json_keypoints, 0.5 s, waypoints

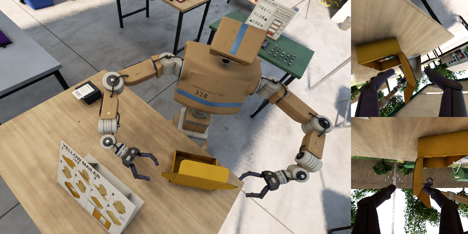R 534 -236 183, 28 91 -31, -95 30 0, 60, tips 0 -38 146, 0 38 147. L 515 224 178, 32 -81 -49, 93 16 34, 65, tips 0 41 146, 0 -41 147. Base. Camera 711 -207 952, -54 3 -84, -16 98 15
{"right": {"points": [499.9, -344.6, 220.4, 571.9, -247.6, 183.1, 496.0, -223.8, 183.3], "thumb": [0.0, -38.5, 146.1], "index": [0.0, 37.7, 146.6]}, "left": {"points": [476.5, 321.6, 236.3, 554.5, 231.2, 192.0, 475.6, 217.3, 163.2], "thumb": [0.0, 40.9, 146.2], "index": [0.0, -40.9, 147.0]}, "base": [0.0, 0.0, 0.000]}

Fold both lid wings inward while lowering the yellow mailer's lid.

{"right": {"points": [499.8, -339.9, 220.4, 572.5, -243.4, 183.4, 497.2, -219.0, 183.5], "thumb": [0.0, -38.2, 146.1], "index": [0.0, 37.6, 146.2]}, "left": {"points": [496.3, 327.6, 221.1, 572.8, 232.6, 184.6, 492.0, 205.8, 184.3], "thumb": [0.0, 40.6, 146.3], "index": [0.0, -40.4, 147.2]}, "base": [0.4, 0.3, 0.000]}
